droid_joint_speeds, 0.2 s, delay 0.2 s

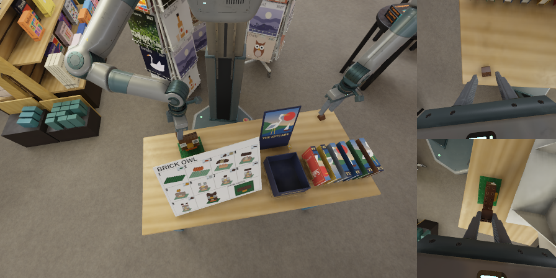R joints 58 35 -92 117 -128 93 -31, 468 -168 170, 7 -16 -98, 90 43 0, 31. L joints 20 88 -91 111 -138 30 79, 199 567 66, 0 0 -100, 46 -89 0, 52. Torso joints 918. Base. Camera 863 58 910, -46 -10 -88, -12 99 -5

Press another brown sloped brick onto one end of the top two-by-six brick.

[-0.01, -0.01, -0.01, -0.02, -0.02, -0.02, -0.01, 0.84, 0.00, 0.00, 0.00, 0.00, 0.00, 0.00, 0.00, 0.60, 0.000, 0.000, 0.000, 0.00]
